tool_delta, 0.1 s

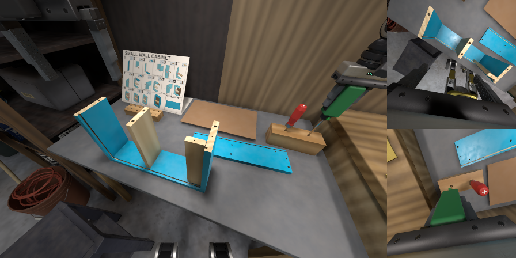R 474 239 364, -1 100 -1, -93 -1 37, 42. L -201 88 237, 0 100 1, 100 0 0, 110. Base. Head 0 44. Camera 459, 0 70 72, 100 0 0

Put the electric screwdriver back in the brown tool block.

R500501504500500500490 L500500500 B500500500
